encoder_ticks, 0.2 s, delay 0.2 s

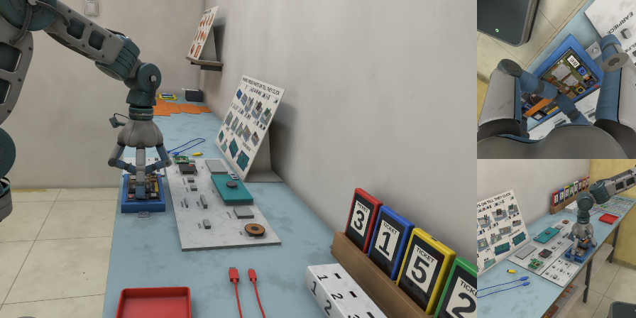R joints 58 -76 14 109 4 58 35, 486 -51 38, -2 -4 -100, 93 -36 0, 6, tips 0 -12 128, 97 0 156, 0 12 128, -102 0 154. Torso joints 429. Camera 177 -834 389, 60 74 -31, 80 -60 11
2710,1188,2210,3290,2093,2712,2446,6,0,-12,128,97,0,156,0,12,128,-102,0,154,429

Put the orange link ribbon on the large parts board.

2708,1246,2240,3233,2088,2730,2401,0,0,-11,127,107,0,151,0,9,125,-108,0,151,429
